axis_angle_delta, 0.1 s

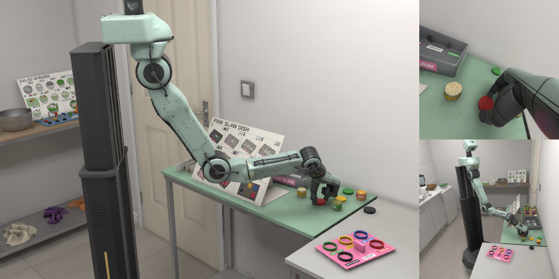R 684 171 22, -9 14 -99, 84 54 0, 24, tips 20 26 149, 20 85 150, 8 52 85, -13 48 76. Base. Camera 312 -1555 891, -3 94 -33, 100 2 -4

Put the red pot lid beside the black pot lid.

position: 0.5 -0.4 3.1; rotation: 0.06 -0.14 -0.99 1.0; gripper: 0.9; thumb: 0.0 0.6 -0.1; index: 0.0 -0.6 -0.1; middle: 0.0 0.0 -0.4; ring: 0.0 0.0 -0.2
base: 0.0 0.0 0.0
